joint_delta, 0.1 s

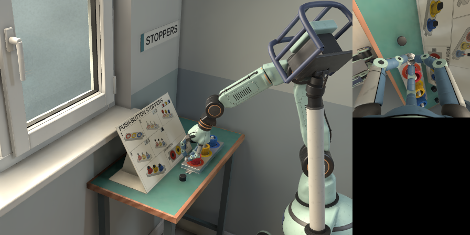R joints -20 1 116 -8 32 65, 441 157 102, 32 11 -94, 74 -65 17, 17, tips 0 -17 146, 14 8 146, -14 8 146. Torso joints 106. Base. Camera -207 1464 997, 43 -78 -44, -86 -50 5

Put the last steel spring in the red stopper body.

R554530419526645428486t500507497i490495495m510495495 B500500500
